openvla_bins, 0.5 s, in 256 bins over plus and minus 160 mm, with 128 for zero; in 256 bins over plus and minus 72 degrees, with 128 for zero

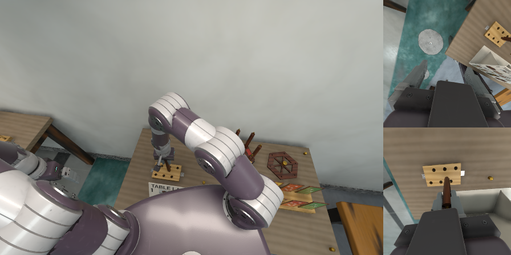R -133 180 867, -2 56 83, 100 4 -1, 21. L -479 202 605, 1 57 82, 98 -17 11, 94. Base. Camera 1020, 0 -56 -83

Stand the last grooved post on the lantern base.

231 114 132 128 102 89 0 128 128 128 128 128 128 255 128 128 128
